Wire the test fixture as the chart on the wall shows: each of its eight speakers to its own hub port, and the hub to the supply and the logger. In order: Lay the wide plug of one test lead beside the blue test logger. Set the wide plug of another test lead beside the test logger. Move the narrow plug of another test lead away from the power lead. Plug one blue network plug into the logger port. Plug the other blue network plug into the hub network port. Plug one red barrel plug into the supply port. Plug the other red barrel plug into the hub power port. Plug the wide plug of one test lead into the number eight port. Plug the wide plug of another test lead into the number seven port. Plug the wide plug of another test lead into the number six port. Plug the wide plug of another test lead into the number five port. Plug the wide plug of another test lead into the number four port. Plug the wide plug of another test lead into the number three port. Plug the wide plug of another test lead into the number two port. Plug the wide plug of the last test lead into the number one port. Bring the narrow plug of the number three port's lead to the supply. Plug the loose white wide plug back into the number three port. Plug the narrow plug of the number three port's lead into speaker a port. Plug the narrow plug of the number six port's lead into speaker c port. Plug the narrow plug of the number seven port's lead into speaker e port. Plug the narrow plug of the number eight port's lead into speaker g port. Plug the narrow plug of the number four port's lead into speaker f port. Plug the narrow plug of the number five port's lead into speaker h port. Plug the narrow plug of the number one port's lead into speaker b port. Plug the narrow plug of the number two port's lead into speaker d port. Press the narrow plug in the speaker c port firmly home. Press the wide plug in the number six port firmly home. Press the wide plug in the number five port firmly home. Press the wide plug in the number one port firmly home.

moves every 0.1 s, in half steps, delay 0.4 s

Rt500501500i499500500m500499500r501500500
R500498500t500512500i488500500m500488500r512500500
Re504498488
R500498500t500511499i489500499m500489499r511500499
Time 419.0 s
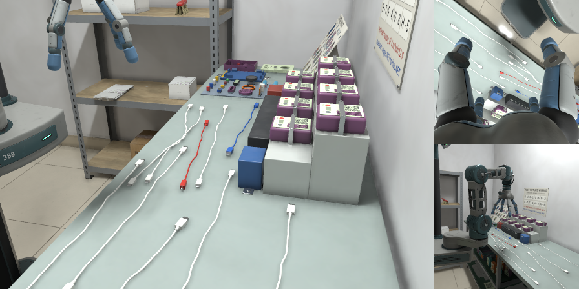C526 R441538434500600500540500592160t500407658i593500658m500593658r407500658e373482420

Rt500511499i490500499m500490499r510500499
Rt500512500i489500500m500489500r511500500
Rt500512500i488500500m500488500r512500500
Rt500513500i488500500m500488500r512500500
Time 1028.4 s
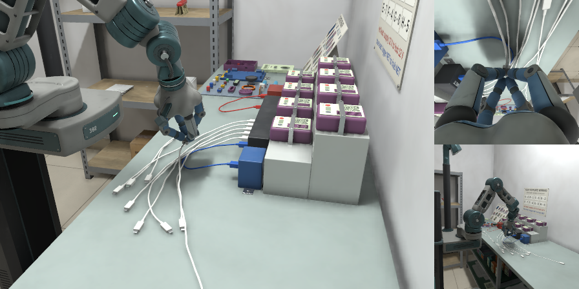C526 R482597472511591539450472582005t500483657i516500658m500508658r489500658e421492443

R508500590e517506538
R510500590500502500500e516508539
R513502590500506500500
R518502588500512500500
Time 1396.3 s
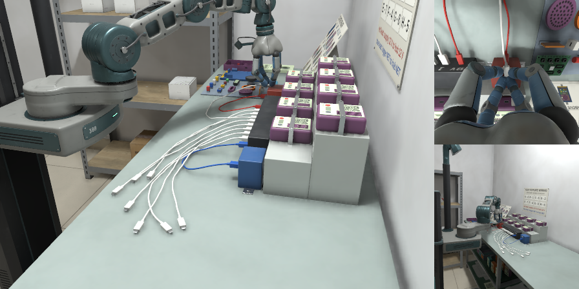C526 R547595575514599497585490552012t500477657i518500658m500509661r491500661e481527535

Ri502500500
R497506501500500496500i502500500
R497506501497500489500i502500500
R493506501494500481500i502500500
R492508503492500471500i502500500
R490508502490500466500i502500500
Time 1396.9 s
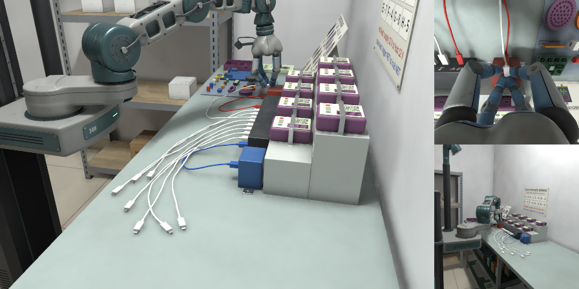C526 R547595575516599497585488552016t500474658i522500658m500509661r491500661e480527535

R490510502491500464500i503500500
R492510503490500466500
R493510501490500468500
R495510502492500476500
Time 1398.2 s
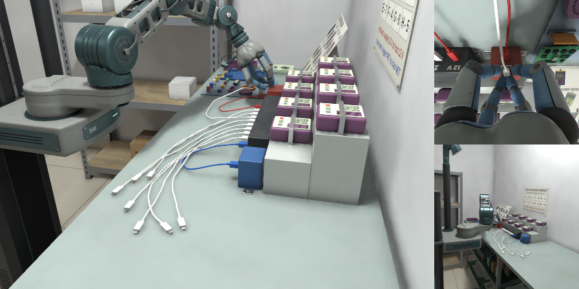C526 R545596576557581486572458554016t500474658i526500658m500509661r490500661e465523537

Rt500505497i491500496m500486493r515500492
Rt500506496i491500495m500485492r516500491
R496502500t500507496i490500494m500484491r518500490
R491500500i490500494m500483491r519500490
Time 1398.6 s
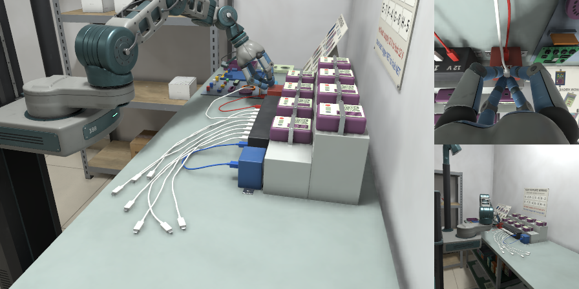C526 R545596576557581486572458554012t500480658i521500658m500511660r490500661e465523537

R485498503t500507497i488500494m500482490r520500489
R482494504i487500494m500481489r521500488
R479492505t500508496i486500493m500480488r522500487
R480494503t500509496i485500492m500479487r523500486
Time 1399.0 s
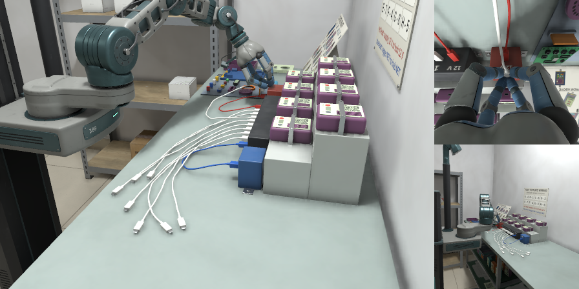C526 R545596576557581486572458555010t500481656i520500657m500510659r491500660e464523537

R483496503i484500492m500478487r524500486
R489498503t500510496i483500491m500477486r525500485
Rt500511495i482500490m500476485r526500483
R497500501i481500490m500474484r527500483
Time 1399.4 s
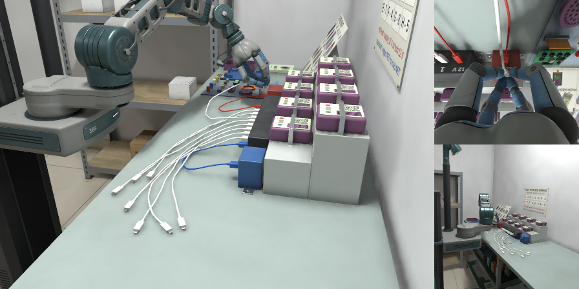C526 R541595577557581486572458555009t500482656i519500657m500510659r491500660e462521537

Rt500512494i480500489m500473483r528500482
Ri479500488m500472482r529500481
Ri478500488m500493495r508500495
Rm500507501r493500501
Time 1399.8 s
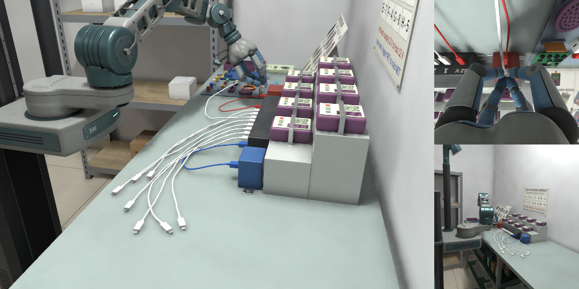C526 R539595577557581486573458555008t500482656i519500657m500509659r492500660e461521537

hold
Rm500516505r484500505
Rm500516505r484500505
Ri479500488m500516504r484500504
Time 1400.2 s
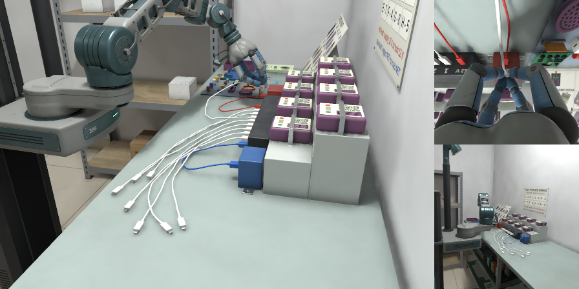C526 R539595577557581486573458555009t500482656i519500656m500510659r491500660e461521537

Rm500517503r483500503
Rm500517502r483500502
Rm500517502r483500502
Rm500517501r483500501
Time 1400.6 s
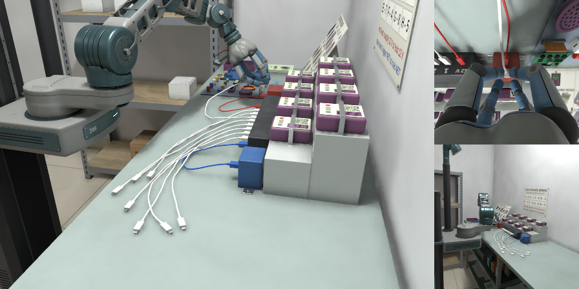C526 R539595577557581486573458555027t500482656i518500656m500528664r473500665e461521537

Rm500517500r483500500
hold
hold
R503494499499502497500
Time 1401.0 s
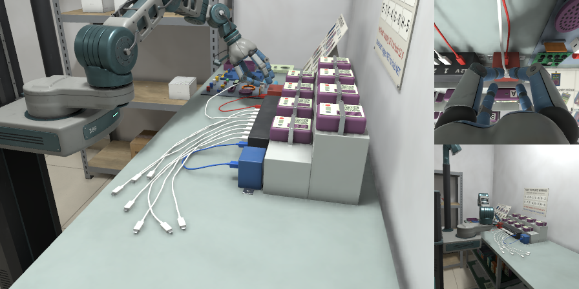C526 R539595577557581486573458555045t500482656i518500656m500546667r455500667e461521537

R508486497497502492500
R513478497497504487500
R515476497496506487500
R514478498496506487500
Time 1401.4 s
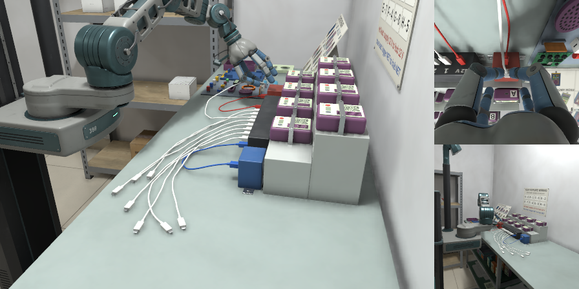C526 R539594577558581486573458554059t500482656i518500656m500560666r441500667e461521537

R510484498497504489500
R505490498498502495500
hold
R500500500
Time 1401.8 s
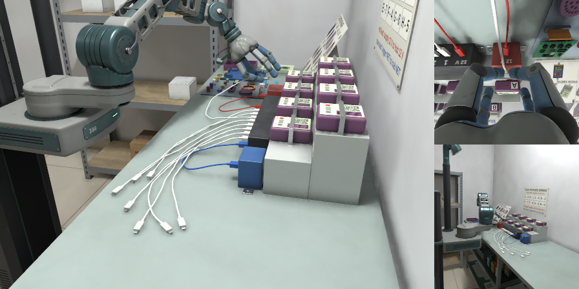C526 R542590576563575482571453553059t500482656i518500656m500560666r441500667e461521539

hold
Rm500506498r494500498
hold
Rm500506498r494500498
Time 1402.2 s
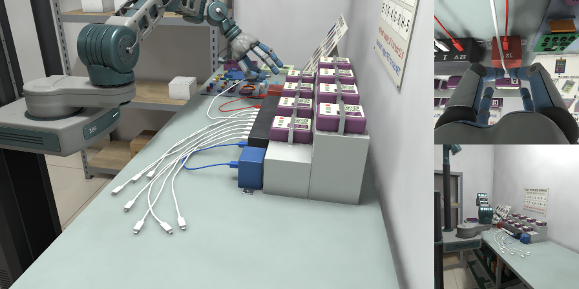C526 R543588576565573480570452553059t500482656i518500656m500560666r441500667e460521541

Rm500506497r494500497
Rm500506497r494500497
Rm500506497r492500497
Rm500507497r489500497
hold
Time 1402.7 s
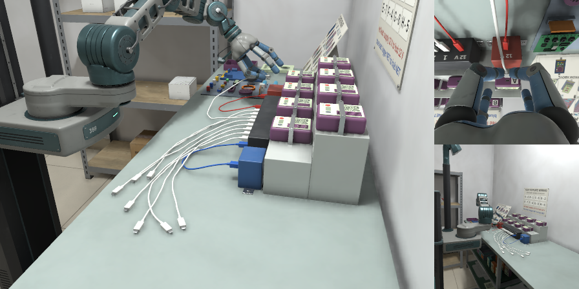C526 R543588576566573480570452553065t500482656i518500656m500566664r435500665e460521541

hold
hold
R505500498500502500500
R511500497e507510504
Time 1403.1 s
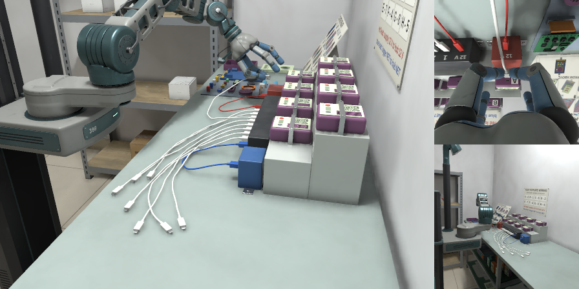C526 R543588576566573480570452553072t500482656i518500656m500573661r427500662e460521541

R521500495499504502500e512514506
R529500492498506504500
R533500492498508504500
R533500492498506504500
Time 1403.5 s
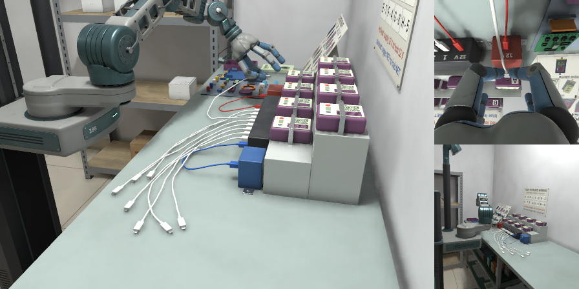C526 R544588576565573480570452552075t500482656i518500656m500576660r422500661e461521542

R529500492499504502500
R523500494500504500500
R513500496
R507498499
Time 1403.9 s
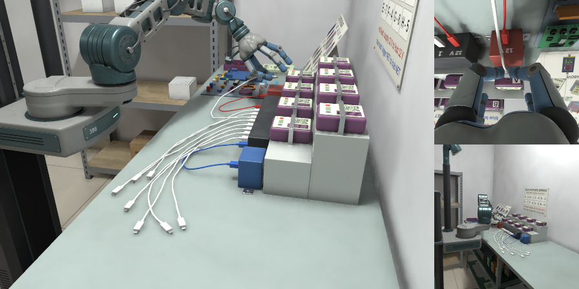C526 R551589574562575476574454549075t500482656i518500656m500576660r421500661e466524545

hold
hold
hold
R502500496
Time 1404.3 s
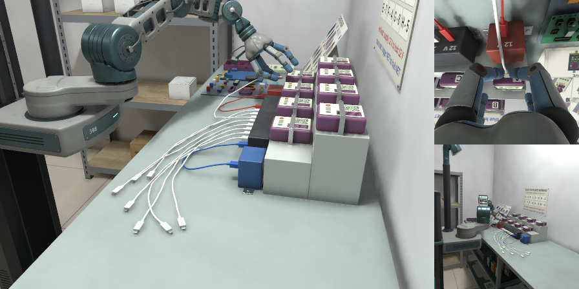C526 R554589573561575475575455548075t500482656i518500656m500576660r421500661e468525547

R505502496
R506502496
R508500497
R507498499
R505500498
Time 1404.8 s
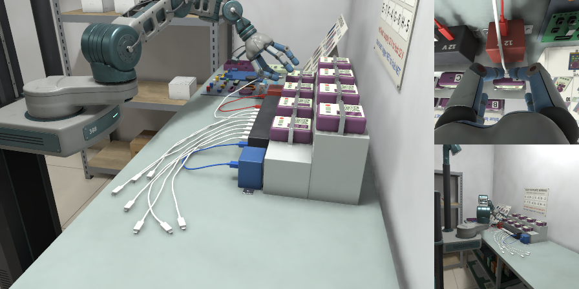C526 R555589573562575475575455548075t500482656i518500656m500576660r421500661e468526546

R503500499
hold
hold
Rm500507498r491500497
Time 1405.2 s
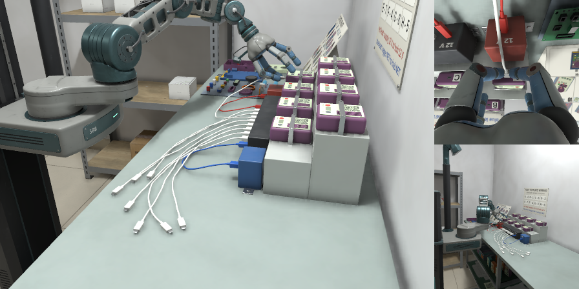C526 R556589573562575475575455548075t500482656i518500656m500576660r421500661e469526547

R504498497
hold
R506500496
R506500496
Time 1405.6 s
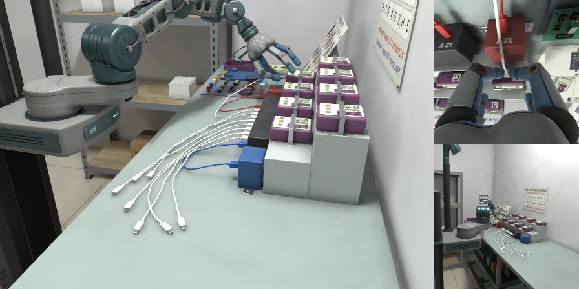C526 R556589573562575475575455548075t500482656i518500656m500576660r421500660e469526547

hold
hold
hold
R507500495
